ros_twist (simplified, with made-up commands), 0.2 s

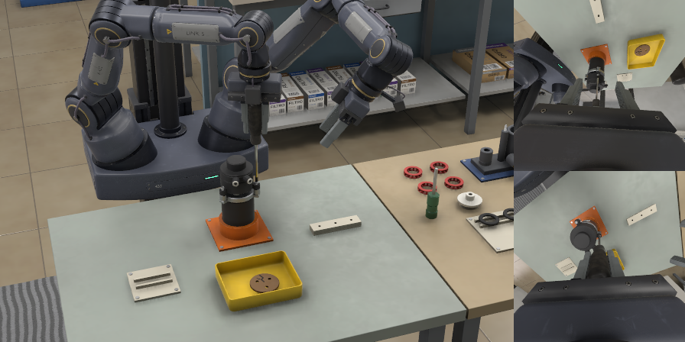R 433 106 284, 0 0 -100, 40 92 0, 29. L 486 251 269, -20 -54 -82, 94 -34 0, 61. Base. Camera 1968 -352 1146, -82 24 -52, 30 95 -2

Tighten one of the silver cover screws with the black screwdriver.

right_twist: {linear: {x: 0.000, y: -0.001, z: 0.020}, angular: {x: 0.01, y: -0.01, z: 0.92}}
right_gripper: {position: 0.019}
left_twist: {linear: {x: 0.002, y: 0.001, z: -0.001}, angular: {x: 0.00, y: 0.00, z: 0.00}}
left_gripper: {position: 0.061}
cmd_vel: {linear: {x: 0.000, y: 0.000}, angular: {z: 0.00}}
